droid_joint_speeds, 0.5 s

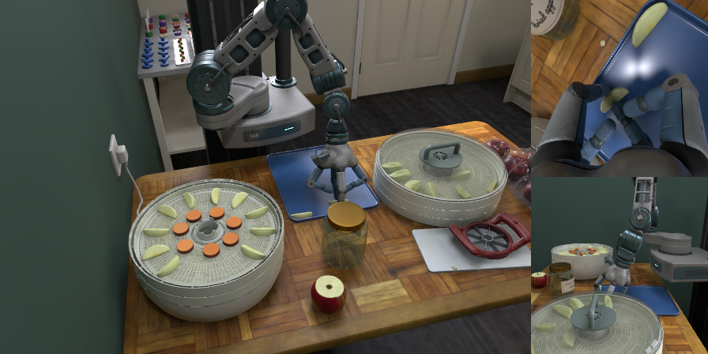R joints 47 -118 42 119 21 17 -100, 392 159 11, 34 -9 -94, -90 25 -35, 13, tips 0 -36 162, 21 0 125, 0 -4 147, -21 0 125. Torso joints 584. Base. Camera 1193 -274 772, -77 21 -60, 30 95 -5

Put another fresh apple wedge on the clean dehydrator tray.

[0.00, 0.00, -0.13, 0.04, 0.01, 0.08, -0.03, 1.00, 0.000, 0.000, 0.000, 0.000, 0.000, 0.000, 0.000, -0.003, 0.000, 0.000, 0.000, 0.000, 0.000, 0.000, 0.000, 0.000]
